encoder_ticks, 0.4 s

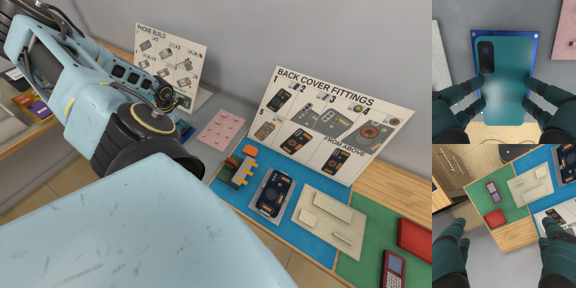R joints 106 31 -91 74 -79 101 134, 545 -164 332, 0 0 -100, 0 100 0, 112, tips 19 -66 131, 19 66 131, -19 66 131, -19 -66 131. L joints 46 117 -97 110 -84 40 -76, 187 558 38, 0 0 -100, 42 -91 0, 54, tips 19 35 118, 19 -35 118, -19 -35 118, -19 35 118. Torso joints 736. Base. Head 58 55. Camera 91 63 623, 30 48 -82, 85 -53 0
3253,2400,1016,2891,1151,3195,3575,112,19,-66,131,19,66,131,-19,66,131,-19,-66,131,2570,3384,949,3302,1087,2502,1183,54,19,35,118,19,-35,118,-19,-35,118,-19,35,118,736,0,0,2048,2708,2674

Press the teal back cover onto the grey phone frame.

3253,2398,1016,2890,1151,3195,3575,112,19,-66,131,19,66,131,-19,66,131,-19,-66,131,2565,3363,938,3286,1081,2486,1189,39,19,30,117,19,-27,116,-19,-27,116,-19,27,116,736,0,0,2048,2708,2674
